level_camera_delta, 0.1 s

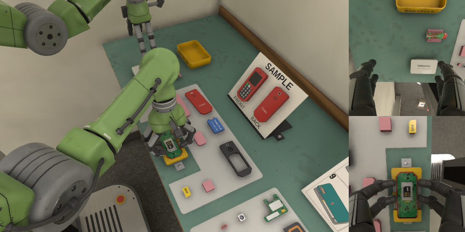R -17 584 350, 8 98 -19, -91 0 -41, 41, tips 18 -28 131, 18 28 130, -18 28 131, -18 -28 131. L -122 499 727, 0 100 0, 41 0 -91, 126, tips 18 74 147, 18 -74 147, -18 -74 147, -18 74 147. Base. Camera 605, -1 79 62, 100 1 0

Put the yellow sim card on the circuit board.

R500499500500500500498t500503500i500498500m500497500r500503500 L500500500500500500500 B500500500
